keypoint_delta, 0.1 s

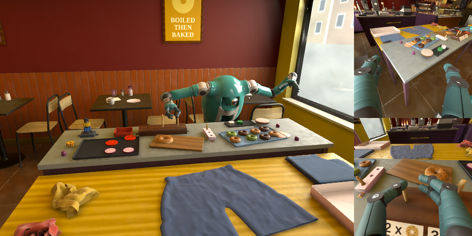R -19 535 1574, 27 34 -90, -96 -1 -29, 23, tips 0 -20 145, 12 19 147, -12 20 146. L 943 425 1955, -47 32 -82, -87 -1 49, 126, tips 0 75 145, 12 -74 147, -12 -74 147. Base. Camera 1514, 0 33 94, 100 0 0

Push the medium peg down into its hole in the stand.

R500497498506505504492504500t500495501i500503500m500502500 L499500499500499500500499500 B500500500
